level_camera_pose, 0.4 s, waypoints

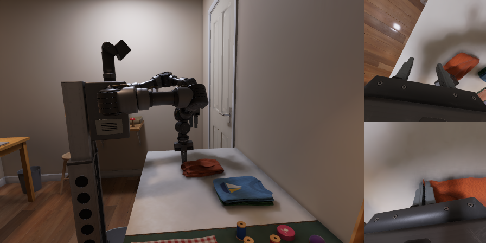R 2 454 1145, 3 100 0, 100 -3 8, 4. L 71 282 1349, 1 99 -15, 41 -14 -90, 58. Base. Camera 468, 0 18 98, 100 2 0
R501613536503600500600497508004 L518570587501599485541486410058 B500500500

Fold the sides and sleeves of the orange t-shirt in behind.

R501614536503600500600497508003 L518571587
